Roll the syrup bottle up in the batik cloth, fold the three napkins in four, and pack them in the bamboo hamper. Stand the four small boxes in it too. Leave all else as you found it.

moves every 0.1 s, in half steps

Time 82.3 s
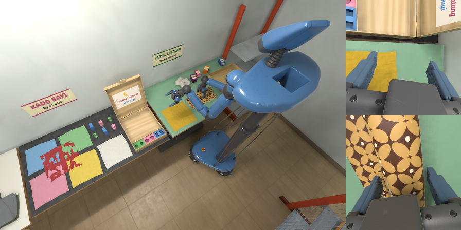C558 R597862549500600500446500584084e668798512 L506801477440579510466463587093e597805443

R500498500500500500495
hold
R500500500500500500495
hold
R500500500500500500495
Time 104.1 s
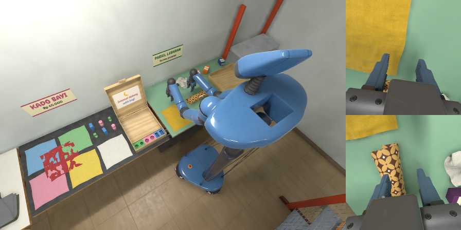C558 R563832540500600501447499585050e615787479 L512833508500600500447500585051e540786433

B488540500
B489535500
B491530500
B493524500
B495518500
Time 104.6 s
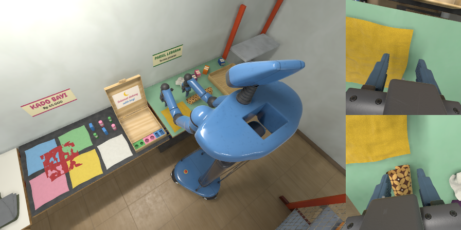C558 R548832523500600501447499585050e602787465 L497833491500600500447500585051e527786418

B497511500
B499505500
hold
hold
hold
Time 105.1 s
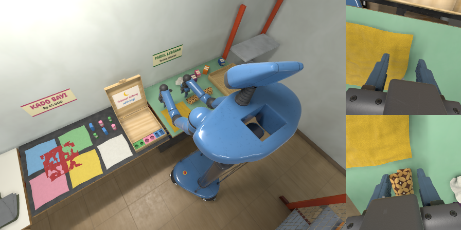C558 R546832521500600501447499585050e600787462 L495833489500600500447500585051e525786416

hold
hold
hold
R500508500e500508500 L500508500e500508500
R501524502e500524500 L501524502e500524500
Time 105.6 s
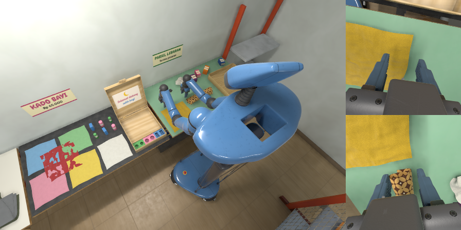C558 R546833521500600501447499585050e600787462 L495833489500600500447500585051e525786416

R503540501e500538500 L503540501e500538500
R500548500e502544499 L500548500e501544497
R500550500e502544499 L500550500e499544498
R499544498e500542500 L499544498e500542500
R499530498e498540501 L499530498e500540500
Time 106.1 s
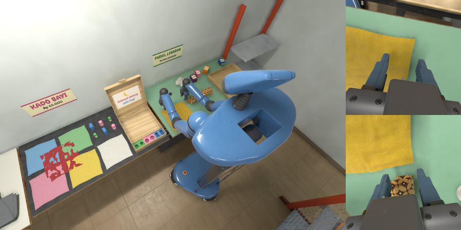C558 R546845521500600501447499585050e600799462 L495845489500600500447500585051e525798416

R500512500e498526501 L500512500e498526501
hold
hold
hold
hold
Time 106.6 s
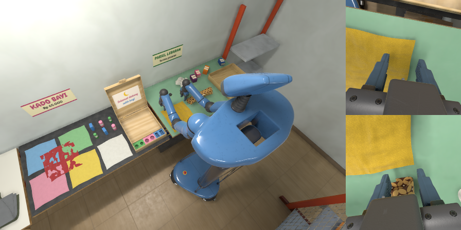C558 R546847521500600501447499585050e600802462 L495847489500600500447500585051e525801416

R501510497 L501510497
R501520497 L501520497
R501532497 L502530499
R501540497 L502540499
R501546497 L503546496
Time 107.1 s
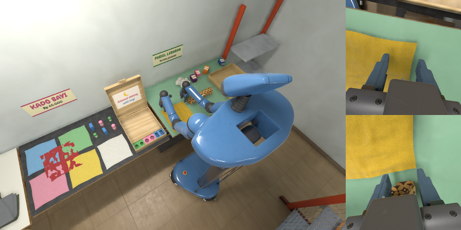C558 R547854521500600501447499585050e601803461 L496854489500600500447500585051e526802415

R501548497 L503548496
R500546496 L501546497
R500542496498500501500 L501542497
R501534497 L501532497
R502522499500500500500 L502522499
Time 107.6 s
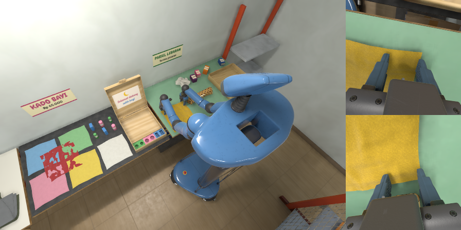C558 R547866520500600500447500585050e601803461 L496866488500600500447500585051e526802414

R500510500 L500512500
hold
hold
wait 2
R502500499
R502502499 L500502500
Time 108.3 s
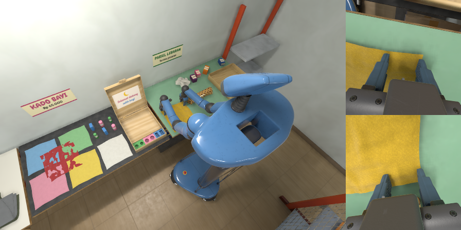C558 R547867520500600500447500585050e601803461 L496867488500600500447500585051e526802414

R500506500 L500504500
R500506500 L500506500
R500506500 L500506500
R500506500 L502506499
R500506500 L502506499
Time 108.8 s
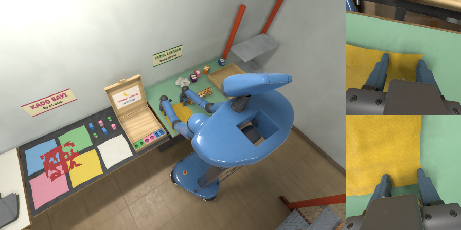C558 R547869520500600500447500585050e601803461 L496869488500600500447500585051e526802414

hold
hold
hold
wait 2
R499502498 L500502500
R499504498 L500504500
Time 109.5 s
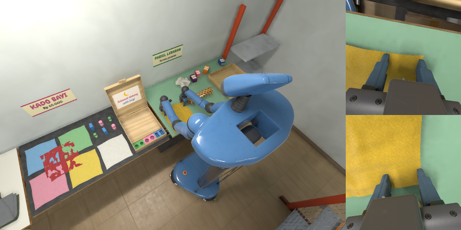C558 R547870520500600500447500585050e601803461 L496870488500600500447500585051e526802415

L500506500
R500502500 L500506500500500500497
R500504500
R500506500
hold
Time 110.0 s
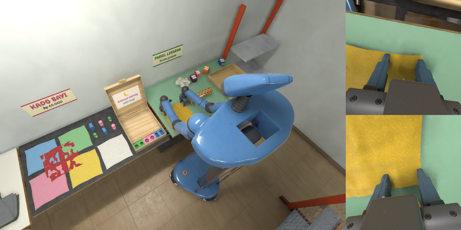C558 R547870520500600500447500585050e601803461 L496870488500600500447500585049e526802415

R500506500500500500493 L499506498500500500495
R502506499 L501506497
R503506496500500500490 L503508496500500500496
R505506496 L504508494
R504506494 L504506494500500500495
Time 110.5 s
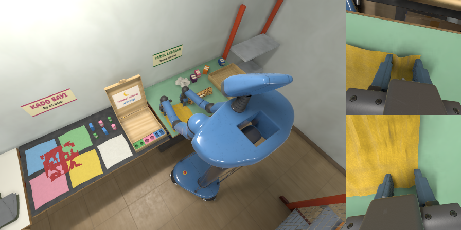C558 R547870519500600500447500585041e601803461 L496870488500600500447500585040e526802414

R504506494500500500494 L504506494
R504506494500500500490 L502506495500500500496
R505506496 L504508494
R505506496500500500497 L504508494500500500495
R504506494 L505506491
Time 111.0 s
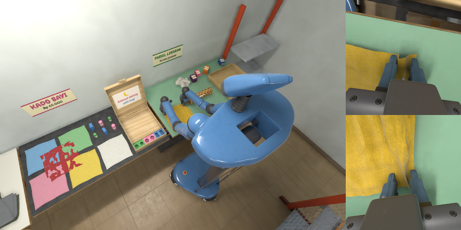C558 R548870518500600501447499585027e602805459 L497870487500600501447499585026e527804413

R504508494499500498494 L504508494499500498496
R504508494 L504508494
R504508494498500501497 L504508494500500500495
L504506494
R505508496500500500494 L504508494500500500496
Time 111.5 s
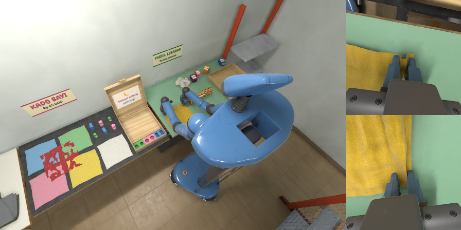C558 R548870517500600500447500585013e603805459 L498870485500600500447500585013e528805411

R506508493 L504508494
R506508493499500498494 L504508494498500501494
R507508490497500499494 L507508490497500499494
R507508490498500501495 L507508490499500498495
R506508493 L505508491500500500495
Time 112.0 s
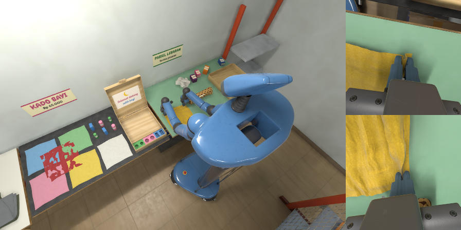C558 R549870515499600500447499585002e604807457 L499870484500600500447500585009e528806410

R505508496499500498500
hold
hold
hold
R505500496501500502500 L502500495500498500500
R506490493504498503500 L503492492504498503500
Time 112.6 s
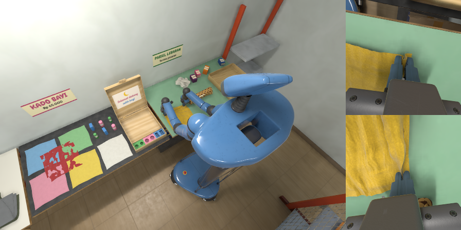C558 R550870515499600501447499585002e605807456 L499870483500600501447499584009e529807409

R507478490509498505500 L504478489509500505500
R507468488512500507500 L507466486512500507500
R509464482515500508500 L509464482513500509500
R510464480515500508500 L510464480513500509500
R514468478515500508500 L512468479513500509500
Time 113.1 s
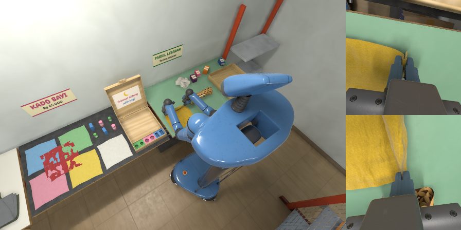C558 R552862511493599512447486583002e612813447 L501862479493599512447486584009e534813398

R516470477514500511500 L516472477515500508500
R517474474516500510500 L516474473516500510500
R515476471516500510500 L517476470516500510500
R517480470516500510500 L518480467516500510500
R520484466516500510500 L520484466516500510500
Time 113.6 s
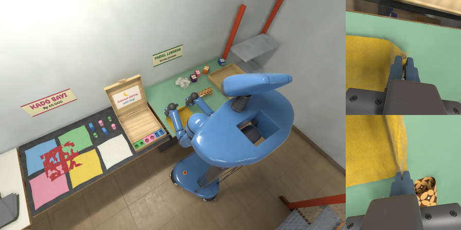C558 R556855504483595526449469580002e623819435 L506855472484595526449469580009e540819383

R520490466516500510500 L520490466516500510500
R520496466516500510500 L520494466514500511500
R520498466516500510500 L521498466514500511500
R520498466516500510500 L521500466516500510500
R520502466516500510500 L521502466516500510500
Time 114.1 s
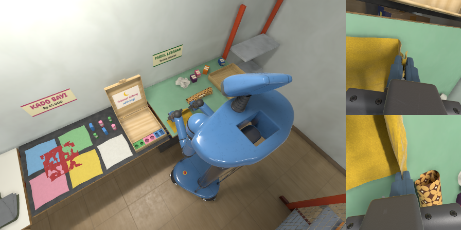C558 R562853494474588540453452574002e637821422 L511853463475588540453453574009e547821364

R520508466516500510500 L519506465516500510500
R520512468516500510500 L518512467516500510500
R519516469516500510500 L519516469516500510500
R517520470516500510500 L518520472516500510500
R516524473516500510500 L516524473516500510500
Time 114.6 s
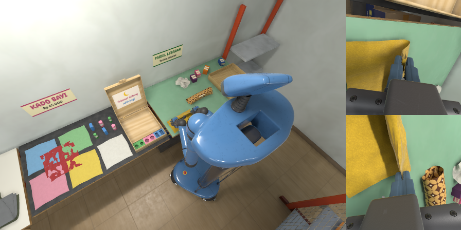C558 R567856485466578553458438566002e653820411 L516856454466578553458438566009e551820345

R515528475513500509500 L514528474514500507500
R512532479511500508500 L513530476511500506500
R509532482 L511532481
R508532485503500501500 L510534484
R507528490 L506528489501500502500
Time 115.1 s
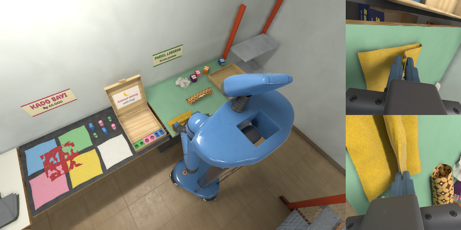C558 R570865480462571559462430560002e662817408 L520865448463572559461431561009e551817334

R506522493 L504520494
hold
hold
hold
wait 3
R501500502
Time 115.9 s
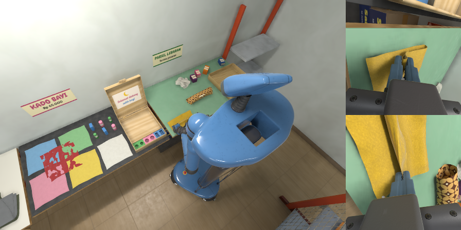C558 R570868479462572559462430560002e663817408 L520867447462571559462430560009e550817333

hold
hold
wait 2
R497496504501500502516 L497496504500500500510
R495492509501500502528 L494492507500500500521
R494488511 L493488510
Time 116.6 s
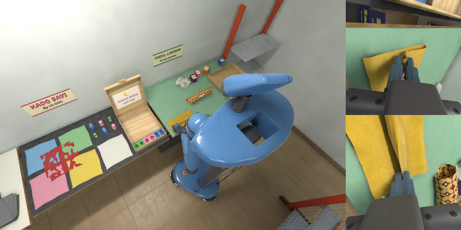C558 R570867480462571559462430560008e662817407 L520867447462571559462430560009e550817334

R493488510500500500534 L494488511500500500533
R493490508 L494488511
R496496506499500498500 L494490507
R498498505 L497496504
L499498503
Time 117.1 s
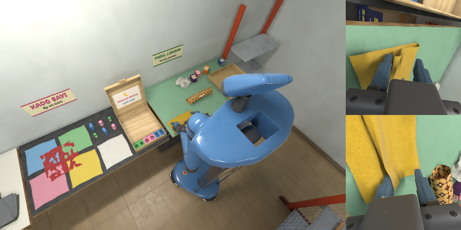C558 R569864482462571559462430560042e660818408 L518864450462571559462430560042e551817336

hold
hold
R499500498496500497500 L500502500496500497500
R499502498490500493505 L500502500490500493505
R502504499483500488500 L500502500483500488500
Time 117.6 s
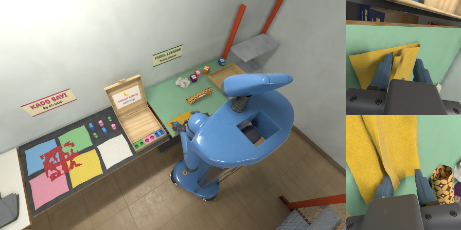C558 R569864482464574557460433562042e659818409 L518864450464574557460433562042e551818338

R502504499478500486509 L500504500478500486508
R501504497474500483500 L501506497474500483500
R503504496474502481512 L503506496472500482512
R504506494472502482500 L502506495472502482500
R504506494472500482504 L502506495472502482504
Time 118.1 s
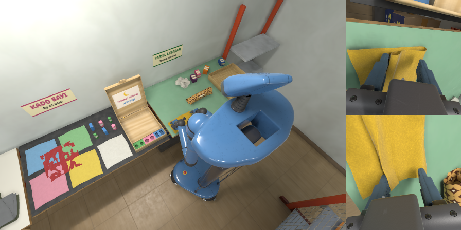C558 R569866481477590537452456576054e648821414 L519866449477590537452456576054e550821350

R504504494472500482500 L504504494472500482500
R504504494474500481503 L505504496472498482503
R504504494474500483500 L505504496474500483500
R504502494475500485500 L504502494477500484500
R503502496481500489500 L504502494481500489500
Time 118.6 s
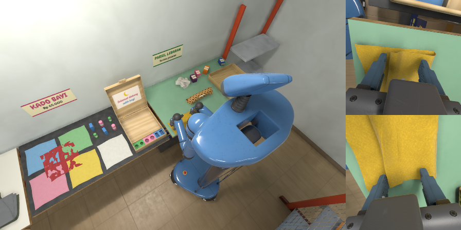C558 R570867480491599514447484583061e637821422 L520867447492599513447484584061e547822364

R503502496488500493500 L503500496488500493500
R503500496493500494500 L502498499494500496500
L501500497
hold
hold
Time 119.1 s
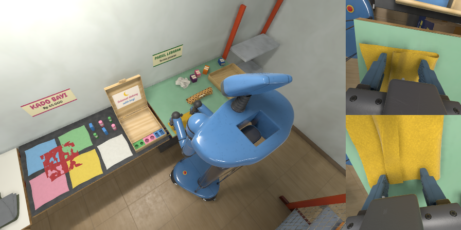C558 R571867479496600507447491584061e634821424 L520867447495600507447491584061e546821367

R498492501498500501493 L498490501496500497491
R498486501497500499482 L499482503494500496477
R499488503496500497500 L496486506494500496500
R499494503494500496463 L493494510495500498471
R500496500494500496500 L490498516496500497500
